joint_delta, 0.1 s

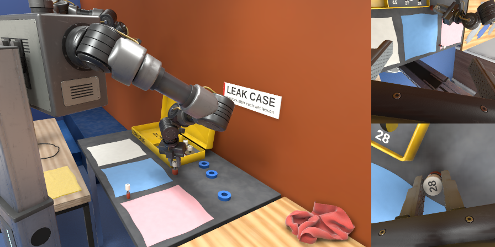R joints 53 36 -92 107 -52 -48 121, 447 -185 853, 32 12 -94, 35 -94 0, 24. L joints 117 40 -117 95 -44 48 131, 535 176 1256, -16 -63 -76, -47 -63 62, 110. Torso joints 891. Base. Camera -350 -877 1427, 74 59 -34, 63 -78 1

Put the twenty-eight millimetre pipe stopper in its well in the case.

R506501504510482500517494 B500500500
